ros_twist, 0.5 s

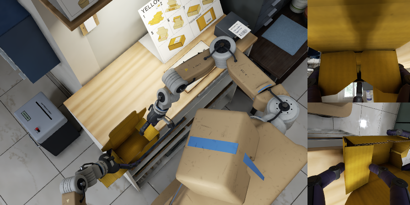R 392 -7 60, 9 48 -87, -4 88 48, 44, tips 0 -33 145, 0 28 147. L 390 115 24, 2 -79 -61, 100 3 0, 107, tips 0 61 146, 0 -62 147. Base. Camera -8 224 1347, 33 -24 -91, -69 -72 -6

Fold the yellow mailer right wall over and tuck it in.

right_twist: {linear: {x: -0.001, y: -0.004, z: 0.015}, angular: {x: 0.33, y: 0.00, z: 0.01}}
right_gripper: {position: 0.046}
right_thumb: {thumb_x: 0.000, thumb_y: -0.043, thumb_z: 0.010}
right_index: {index_x: 0.000, index_y: 0.056, index_z: 0.022}
left_twist: {linear: {x: 0.000, y: 0.001, z: 0.000}, angular: {x: 0.00, y: 0.00, z: 0.00}}
left_gripper: {position: 0.091}
left_thumb: {thumb_x: 0.000, thumb_y: -0.004, thumb_z: 0.001}
left_index: {index_x: 0.000, index_y: 0.006, index_z: 0.002}
cmd_vel: {linear: {x: 0.000, y: 0.000}, angular: {z: 0.000}}
